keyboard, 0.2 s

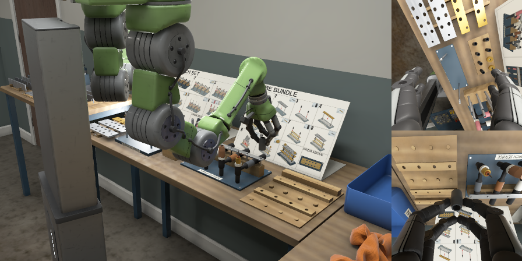R 230 489 1220, 25 94 24, -71 1 70, 18, tips 19 -17 146, 18 17 146, -18 7 143, -18 -7 143. L -257 460 1661, 0 100 0, 92 0 40, 126, tips 18 74 147, 18 -74 147, -18 -74 147, -18 74 147. Base. Camera 1529, 0 35 93, 100 0 0

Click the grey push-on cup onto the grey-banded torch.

R> a45 r1 w20 x15
